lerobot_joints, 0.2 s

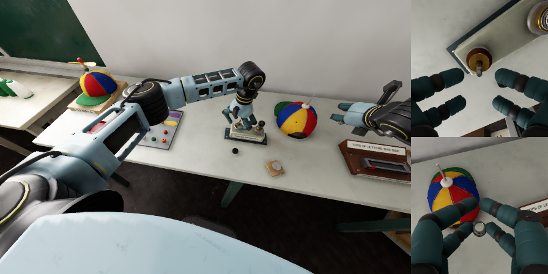R joints 100 74 -100 119 -132 63 -23, 577 -335 209, 75 -14 -64, -19 -98 0, 1, tips 19 -10 129, 19 7 128, -19 15 131, -19 -16 131. L joints 81 8 -82 66 -101 92 -61, 534 6 92, 0 0 -100, -47 -88 0, 30, tips 19 23 109, 19 -23 109, -19 -23 109, -19 23 109. Torso joints 675. Base. Head 17 54. Camera 124 20 545, 56 17 -81, 30 -96 0
{"right_j1.pos": 100.4, "right_j2.pos": 74.4, "right_j3.pos": -99.6, "right_j4.pos": 118.6, "right_j5.pos": -132.0, "right_j6.pos": 63.1, "right_j7.pos": -23.3, "right_grip.pos": 0, "right_thumb_x.pos": 18.8, "right_thumb_y.pos": -9.7, "right_thumb_z.pos": 129.4, "right_index_x.pos": 18.6, "right_index_y.pos": 7.1, "right_index_z.pos": 128.4, "right_middle_x.pos": -18.6, "right_middle_y.pos": 15.1, "right_middle_z.pos": 130.6, "right_ring_x.pos": -18.6, "right_ring_y.pos": -15.5, "right_ring_z.pos": 131.0, "left_j1.pos": 81.1, "left_j2.pos": 8.2, "left_j3.pos": -81.8, "left_j4.pos": 66.1, "left_j5.pos": -100.7, "left_j6.pos": 92.5, "left_j7.pos": -61.1, "left_grip.pos": 27, "left_thumb_x.pos": 18.6, "left_thumb_y.pos": 22.9, "left_thumb_z.pos": 109.1, "left_index_x.pos": 18.6, "left_index_y.pos": -23.1, "left_index_z.pos": 108.9, "left_middle_x.pos": -18.6, "left_middle_y.pos": -23.1, "left_middle_z.pos": 108.9, "left_ring_x.pos": -18.6, "left_ring_y.pos": 23.1, "left_ring_z.pos": 108.9, "t1.pos": 674.9, "forward.pos": 0.0, "left.pos": 0.0, "turn_left.pos": 0.0, "pan.pos": 17.2, "tilt.pos": 54.3}

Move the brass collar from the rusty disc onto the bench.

{"right_j1.pos": 100.4, "right_j2.pos": 74.4, "right_j3.pos": -99.6, "right_j4.pos": 118.6, "right_j5.pos": -132.0, "right_j6.pos": 63.1, "right_j7.pos": -23.3, "right_grip.pos": 1, "right_thumb_x.pos": 18.9, "right_thumb_y.pos": -9.6, "right_thumb_z.pos": 129.5, "right_index_x.pos": 18.6, "right_index_y.pos": 7.0, "right_index_z.pos": 128.5, "right_middle_x.pos": -18.6, "right_middle_y.pos": 7.0, "right_middle_z.pos": 127.9, "right_ring_x.pos": -18.6, "right_ring_y.pos": -7.0, "right_ring_z.pos": 128.2, "left_j1.pos": 79.4, "left_j2.pos": 8.2, "left_j3.pos": -82.8, "left_j4.pos": 65.6, "left_j5.pos": -101.7, "left_j6.pos": 90.4, "left_j7.pos": -61.4, "left_grip.pos": 27, "left_thumb_x.pos": 18.6, "left_thumb_y.pos": 23.0, "left_thumb_z.pos": 109.1, "left_index_x.pos": 18.6, "left_index_y.pos": -23.6, "left_index_z.pos": 108.8, "left_middle_x.pos": -18.6, "left_middle_y.pos": -23.6, "left_middle_z.pos": 108.8, "left_ring_x.pos": -18.6, "left_ring_y.pos": 23.5, "left_ring_z.pos": 108.8, "t1.pos": 674.9, "forward.pos": 0.1, "left.pos": 0.0, "turn_left.pos": 0.0, "pan.pos": 17.1, "tilt.pos": 54.1}
